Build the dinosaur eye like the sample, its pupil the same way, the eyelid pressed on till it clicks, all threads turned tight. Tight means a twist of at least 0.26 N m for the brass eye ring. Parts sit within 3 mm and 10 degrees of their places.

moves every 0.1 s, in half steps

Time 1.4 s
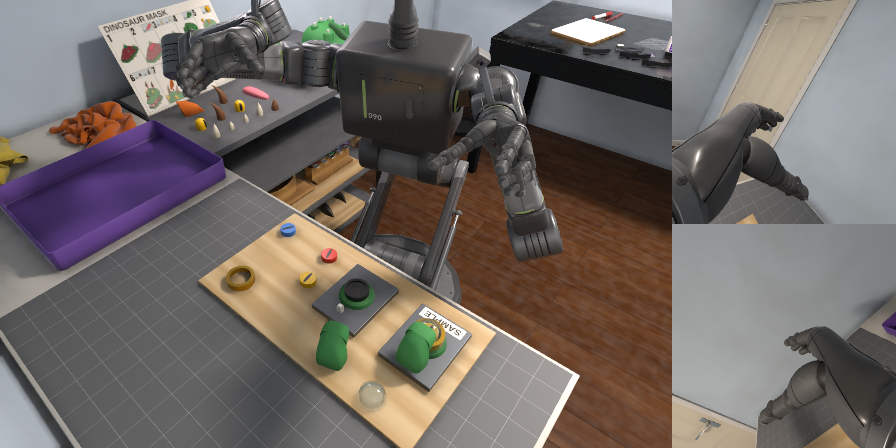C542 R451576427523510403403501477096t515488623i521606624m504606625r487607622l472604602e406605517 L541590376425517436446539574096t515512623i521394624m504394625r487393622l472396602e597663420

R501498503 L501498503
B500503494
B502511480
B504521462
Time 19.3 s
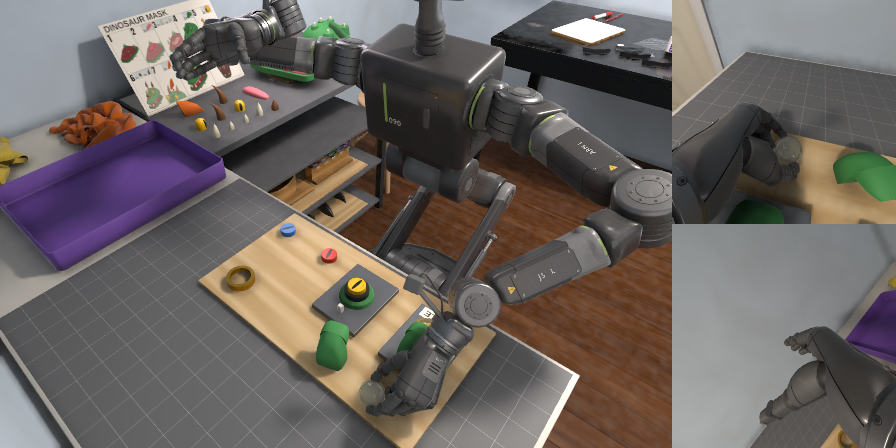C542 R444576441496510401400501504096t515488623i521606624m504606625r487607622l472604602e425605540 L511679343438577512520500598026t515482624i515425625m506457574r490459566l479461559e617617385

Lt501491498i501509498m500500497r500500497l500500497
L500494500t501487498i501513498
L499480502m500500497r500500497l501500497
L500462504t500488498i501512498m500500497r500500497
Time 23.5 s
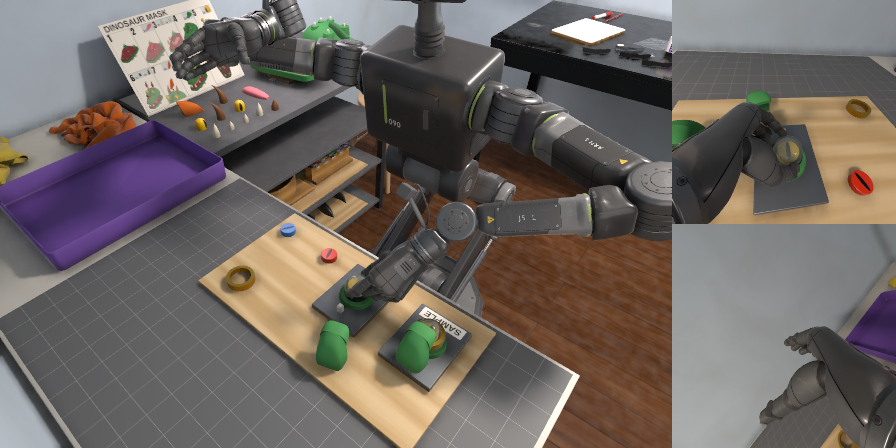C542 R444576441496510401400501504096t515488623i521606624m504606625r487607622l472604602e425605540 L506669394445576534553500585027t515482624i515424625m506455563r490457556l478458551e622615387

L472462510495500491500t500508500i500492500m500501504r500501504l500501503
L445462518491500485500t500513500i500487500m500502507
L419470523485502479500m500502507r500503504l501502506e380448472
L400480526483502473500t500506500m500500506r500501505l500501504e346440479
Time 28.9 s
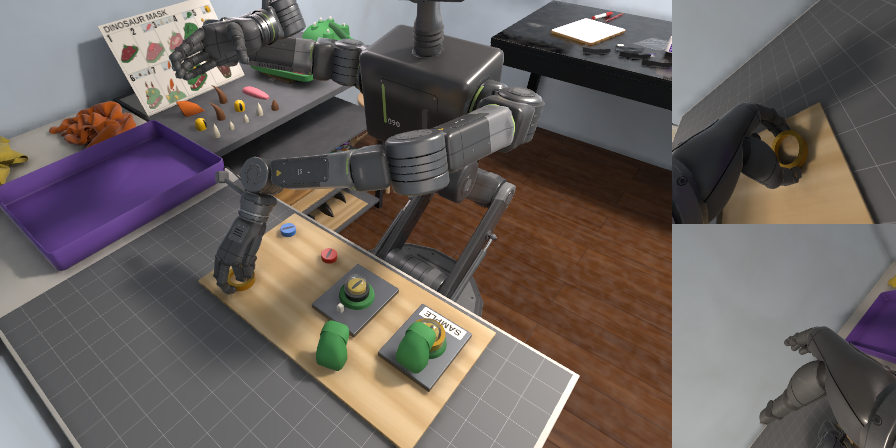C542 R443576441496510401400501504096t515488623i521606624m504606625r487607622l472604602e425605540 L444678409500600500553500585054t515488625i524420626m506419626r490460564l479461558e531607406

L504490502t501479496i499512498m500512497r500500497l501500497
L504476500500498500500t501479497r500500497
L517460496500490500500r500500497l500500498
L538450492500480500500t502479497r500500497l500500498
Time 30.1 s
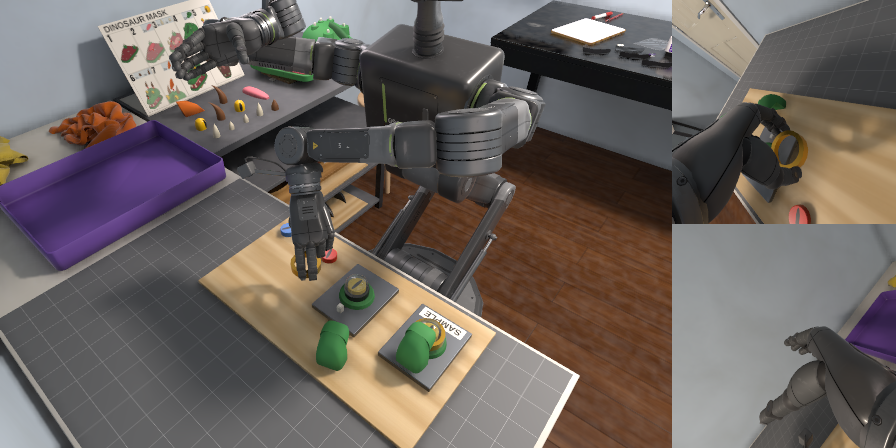C542 R444577441496510401400501504096t515488623i521606624m504606625r487607622l472604602e425605540 L483660401499600500477500597053t515488624i524421625m506420625r490459556l478459552e548592397

L604486478501440498500e547458491
L592490482501446498500e539456499
L573504485501456498500e530478495
L552520489501470498500e519500491
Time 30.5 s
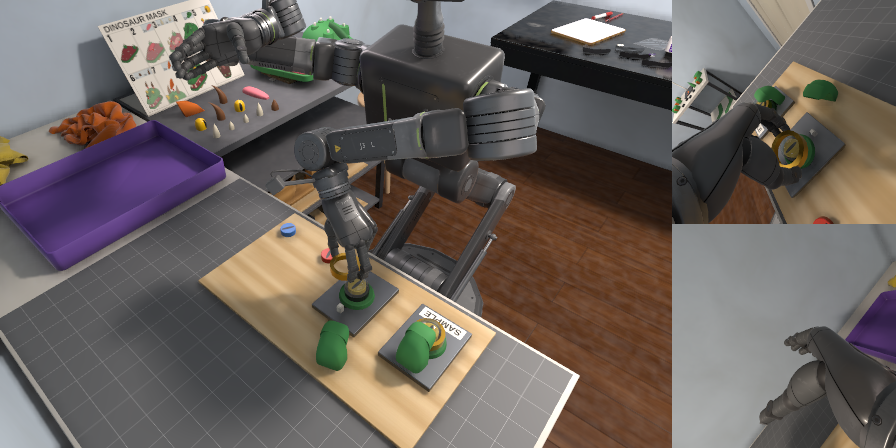C542 R444576441496510401400501504096t515488623i521606624m504606625r487607622l472604602e425605540 L501659397499600500444500583053t515488624i524421625m506420625r490457556l478458551e557584395

L532530492501482498500
L515526495
L504516500
hold
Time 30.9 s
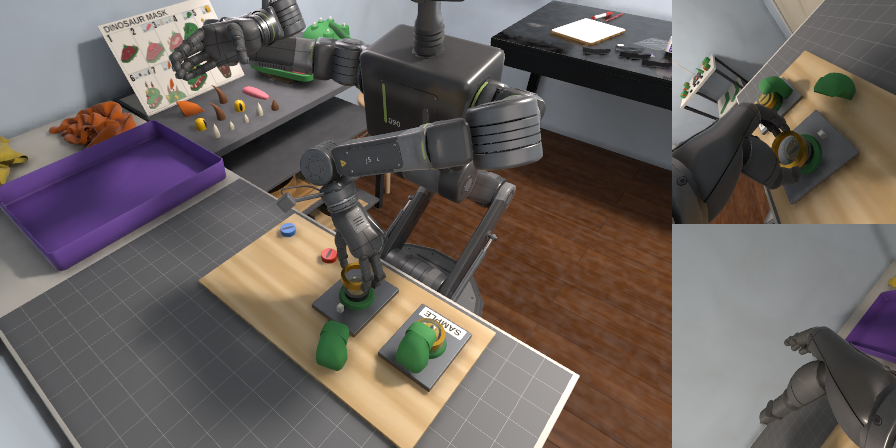C542 R443577441496510401400501504096t515488623i521606624m504606625r487607622l472604602e425605540 L505664396500600500437500578053t515488624i524421625m506420625r490457556l478458551e558587394

hold
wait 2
L503498499
L504498495
L504498491
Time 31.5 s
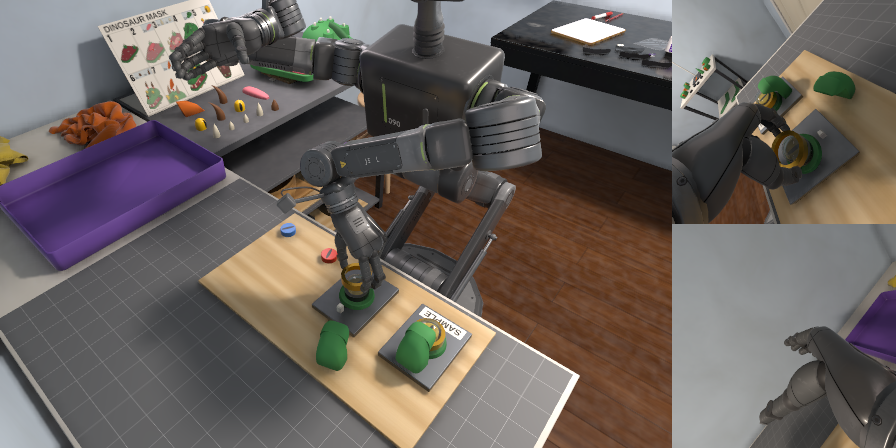C542 R444576441496510401400501504096t515488623i521606624m504606625r487607622l472604602e425605540 L505665396500600500437500578053t515488624i524421625m506420625r490457556l478458551e558587393

L503502493
L502506496
L503510499
L502510501
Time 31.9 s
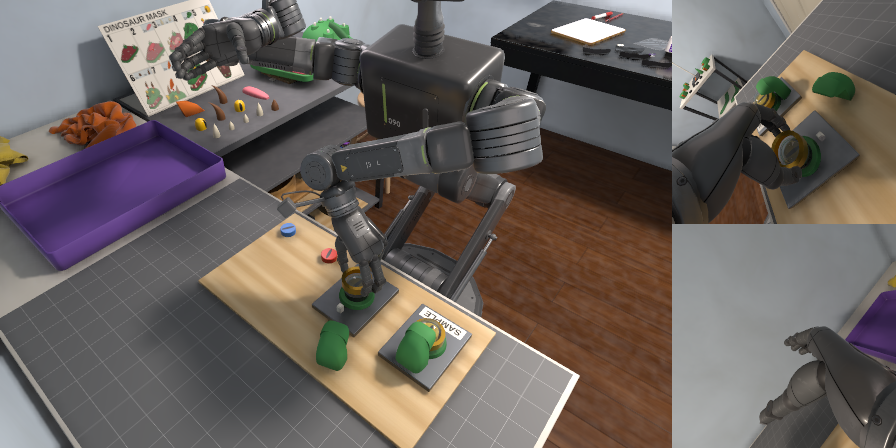C542 R444576441496510401400501504096t515488623i521606624m504606625r487607622l472604602e425605540 L505666394500600500437500578053t515488624i524421625m506420625r490457556l478458551e558588393

L504510502
L502508501
L502508501
L502506501
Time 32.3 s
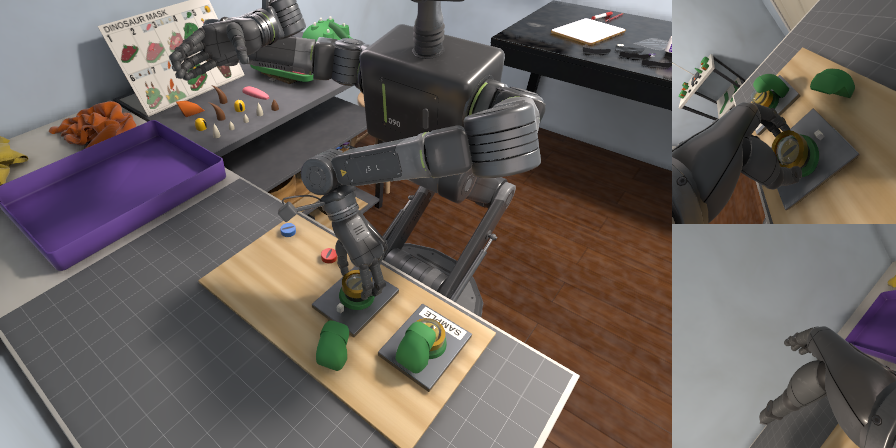C542 R444576441496510401400501504096t515488623i521606624m504606625r487607622l472604602e425605540 L505668394500600500437500578053t515488624i524421625m506420625r490457556l478458551e557589393

L502504501
L502504501
L502504501
L502504501
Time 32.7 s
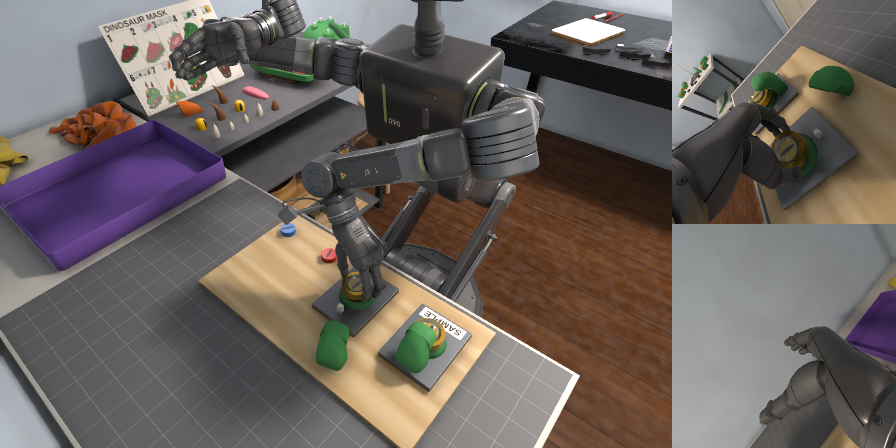C542 R444576441496510401400501504096t515488623i521606624m504606625r487607622l472604602e425605540 L505670395500600500437500578053t515488624i524421625m506420625r490457556l478458551e557590393

L502502501
L502502501
L503502499
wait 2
L502498501
hold
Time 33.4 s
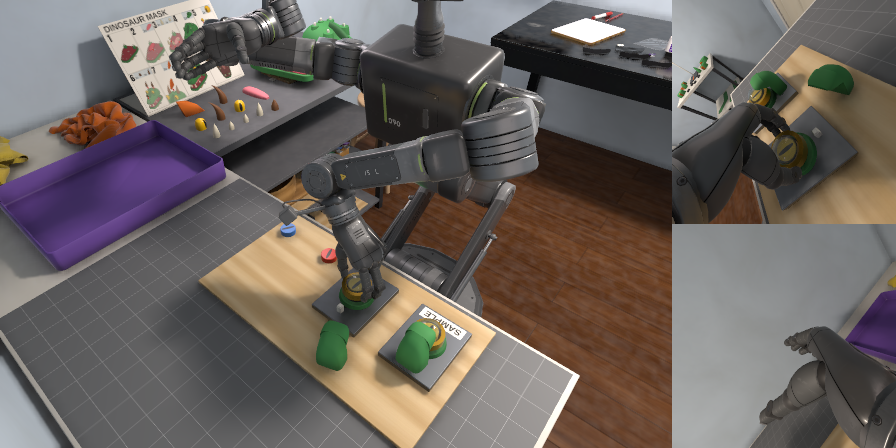C542 R443577441496510401400501504096t515488623i521606624m504606625r487607622l472604602e425605540 L505670395500600500437500578052t515488624i524421625m506420625r490457556l478458551e557591392

hold
hold
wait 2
L501498503500514500500
L502498505500534500500
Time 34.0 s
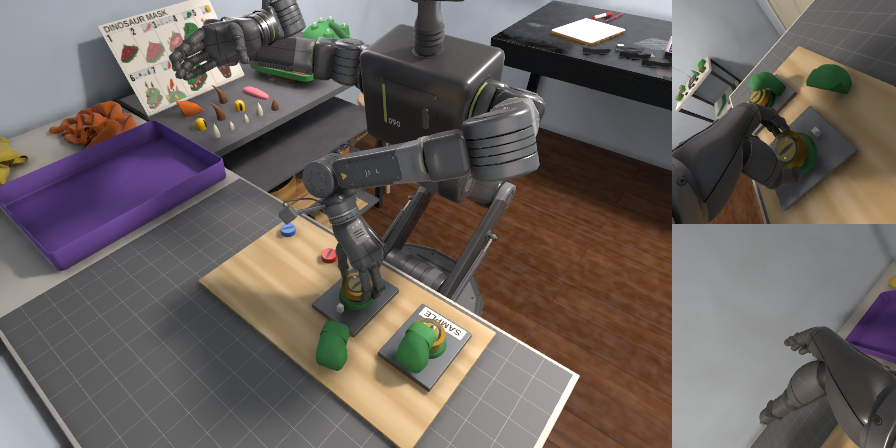C542 R444576441496510401400501504096t515488623i521606624m504606625r487607622l472604602e425605540 L505670395500600500442500581052t516488624i524421625m506420625r490457556l478458551e557591392

L503498503502568501500
L503498503501594503500e558482485
L503498503499608502500
L505498504499612502500e589492479
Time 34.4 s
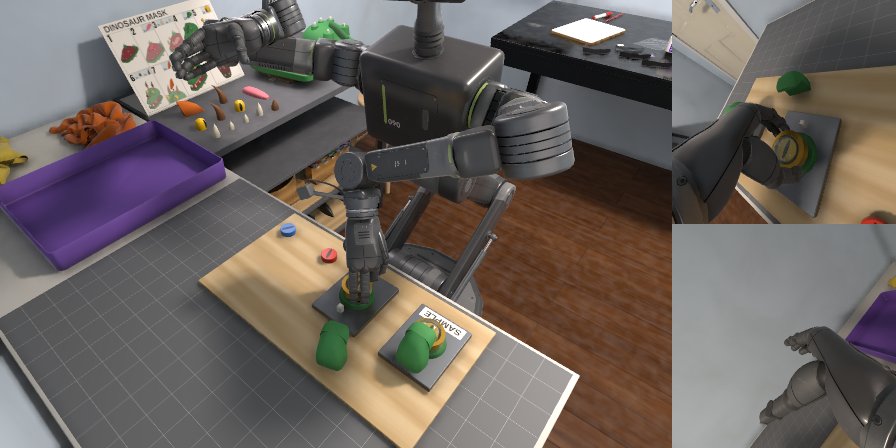C542 R444576441496510401400501504096t515488623i521606624m504606625r487607622l472604602e425605540 L505670395500600500501500600052t516488624i524420625m506420625r490457556l478458551e567588390

L506498502500612500500
L506498502499612502500
L506498502499612502500e620538478
L506498502499610502500
